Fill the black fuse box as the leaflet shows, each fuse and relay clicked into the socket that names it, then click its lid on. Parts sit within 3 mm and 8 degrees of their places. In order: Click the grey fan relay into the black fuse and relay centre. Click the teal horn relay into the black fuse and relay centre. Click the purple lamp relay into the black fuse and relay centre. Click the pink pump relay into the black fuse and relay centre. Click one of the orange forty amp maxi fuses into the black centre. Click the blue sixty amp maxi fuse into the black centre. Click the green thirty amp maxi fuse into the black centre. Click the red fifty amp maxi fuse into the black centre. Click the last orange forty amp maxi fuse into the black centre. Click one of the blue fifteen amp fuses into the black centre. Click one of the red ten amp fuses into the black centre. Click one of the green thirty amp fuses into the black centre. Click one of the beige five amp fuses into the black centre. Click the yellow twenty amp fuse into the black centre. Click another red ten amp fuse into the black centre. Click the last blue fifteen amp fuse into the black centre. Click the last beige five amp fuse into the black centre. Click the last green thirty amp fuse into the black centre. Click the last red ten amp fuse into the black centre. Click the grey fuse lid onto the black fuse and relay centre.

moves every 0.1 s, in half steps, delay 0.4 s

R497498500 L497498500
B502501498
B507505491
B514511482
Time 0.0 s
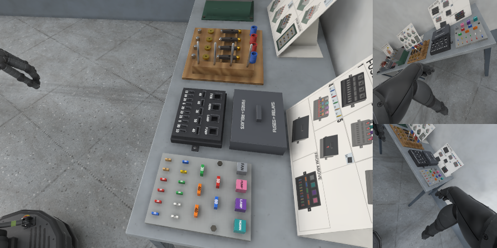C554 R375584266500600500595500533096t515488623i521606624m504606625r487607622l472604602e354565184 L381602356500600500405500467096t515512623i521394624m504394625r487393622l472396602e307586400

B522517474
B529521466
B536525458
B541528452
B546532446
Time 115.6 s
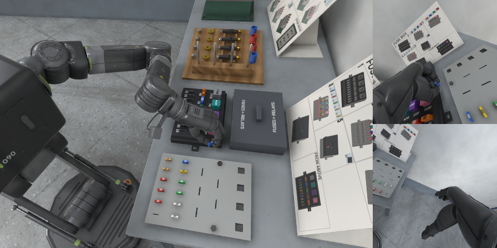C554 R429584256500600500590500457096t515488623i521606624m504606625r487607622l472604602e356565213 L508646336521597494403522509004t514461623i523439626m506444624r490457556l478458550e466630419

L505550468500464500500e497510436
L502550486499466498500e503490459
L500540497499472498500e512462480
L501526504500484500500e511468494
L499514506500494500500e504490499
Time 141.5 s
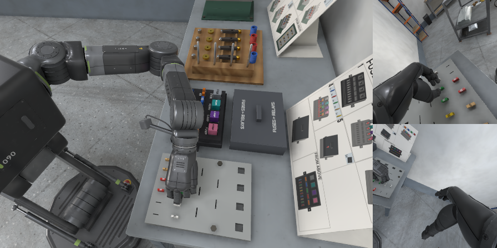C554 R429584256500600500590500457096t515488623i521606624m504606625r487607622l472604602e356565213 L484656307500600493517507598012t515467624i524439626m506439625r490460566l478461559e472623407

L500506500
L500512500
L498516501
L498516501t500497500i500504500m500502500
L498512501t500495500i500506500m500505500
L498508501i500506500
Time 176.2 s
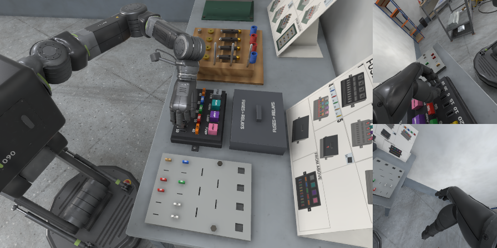C554 R429584256500600500590500457096t515488623i521606624m504606625r487607622l472604602e356565213 L485649360499600494523506597012t515467624i524440625m506440625r490459561l478460555e449612447

L468502392r500500502l501500501e551514419
L469506394500496500500r500500502
L473512409r500501501l500501501
L478520428r500501501l500501501
L486524457497498500500
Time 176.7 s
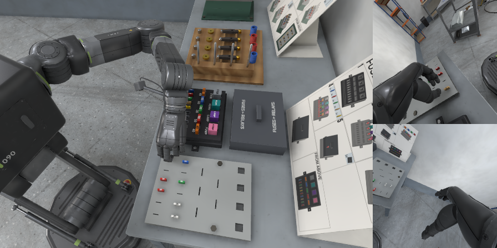C554 R429584256500600500590500457096t515488623i521606624m504606625r487607622l472604602e356565213 L477650331499600494520506598012t515467624i524440625m506440625r490459564l478460558e463618430

L494524482
L496514498
L498504501
hold
hold
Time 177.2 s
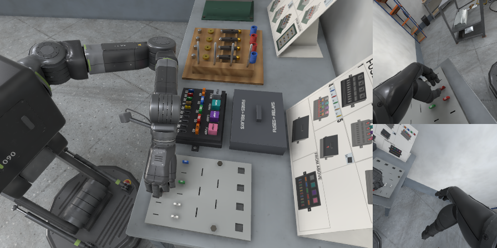C554 R429584256500600500590500457096t515488623i521606624m504606625r487607622l472604602e356565213 L471654310499600494518506598013t515467624i523439625m506439625r490460566l478461560e471622412

hold
hold
hold
L498498504
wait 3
L498506501
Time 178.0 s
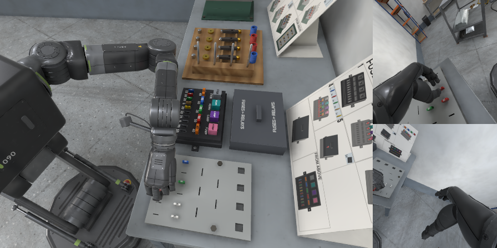C554 R429584256500600500590500457096t515488623i521606624m504606625r487607622l472604602e356565213 L471656309499600493518507598013t515467624i523439625m506439625r490460566l478461560e471624412

L498512501502498499500
L500518503
L498516501t500499500i500502500m500502500
L498512501t500496500i500504500m500505500
L498506501
L498504501i500504500m500505500
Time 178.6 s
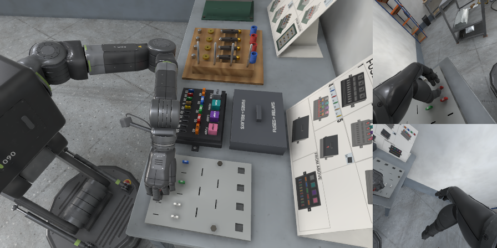C554 R429584256500600500590500457096t515488623i521606624m504606625r487607622l472604602e356565213 L471658310499600493517507598013t515467624i523439625m506439625r490460566l478461560e471624412

Lt500497500i500504500m500505500
Lt500497500i500504500m500505500
Lt500502500i500505500m500500499
Lt500499499i500501499m500501499
L498492501t500494498i499502499m500503498r500500499l501500499
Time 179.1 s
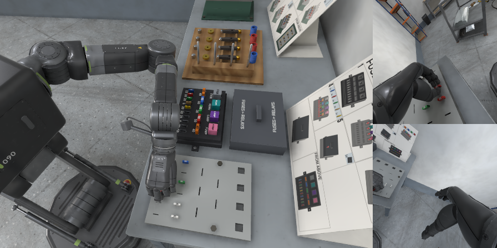C554 R429584256500600500590500457096t515488623i521606624m504606625r487607622l472604602e356565213 L471661310500600494517506598005t515464624i523443625m506444625r490460566l478461560e470625412

L498482501t501488496i499502498m499505498r500500497l501500497
L499462506t501488497i499504499m499506498
L501444514i499504498r500500497
L510440538i499505498r500500497l501499497
L520452573m500506497
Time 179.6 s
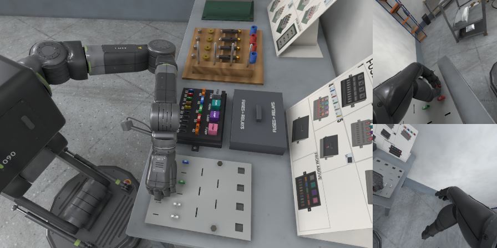C554 R429584256500600500590500457096t515488623i521606624m504606625r487607622l472604602e356565213 L471661310500600494517506598003t515464624i524446625m507446625r490460566l478461560e470625412

L526470600r500500497e463472585
L528486613r500499497l500500498
L531496613
L530500609r500499497l500500498
L530500609
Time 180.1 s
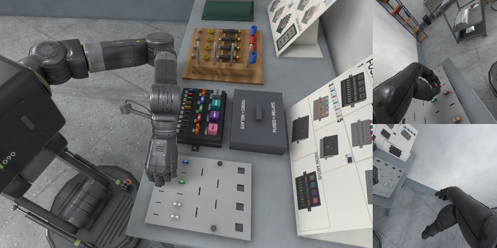C554 R429584256500600500590500457096t515488623i521606624m504606625r487607622l472604602e356565213 L473649317500600494517506598001t515462624i523445625m506447626r490460561l479460555e469620419

L530498612
L529498610r500499499l500499499
L529498610
L527502601
L522506585r499499499l500499499
